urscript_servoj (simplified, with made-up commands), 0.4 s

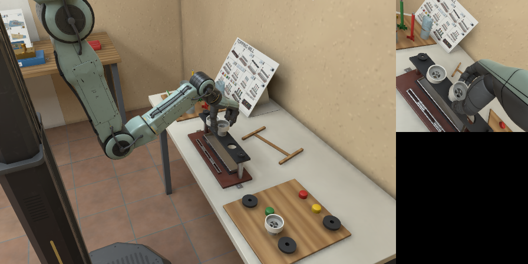R joints -7 3 113 6 -79 -8, 573 96 162, 0 0 -100, 96 27 0, 51, tips 21 20 148, 31 90 150, 9 89 150, -14 51 67. Torso joints 728. Base. Camera 54 -868 898, 32 75 -58, 92 -40 -2
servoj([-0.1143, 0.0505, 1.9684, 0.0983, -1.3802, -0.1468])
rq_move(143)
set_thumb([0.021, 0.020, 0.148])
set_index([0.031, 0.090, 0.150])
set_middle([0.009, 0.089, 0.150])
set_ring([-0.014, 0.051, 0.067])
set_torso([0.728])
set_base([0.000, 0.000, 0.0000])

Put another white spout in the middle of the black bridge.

servoj([-0.1148, 0.0429, 1.9470, 0.0983, -1.3510, -0.1497])
rq_move(175)
set_thumb([0.022, 0.042, 0.144])
set_index([0.030, 0.079, 0.148])
set_middle([0.008, 0.079, 0.147])
set_base([0.000, 0.000, 0.0002])
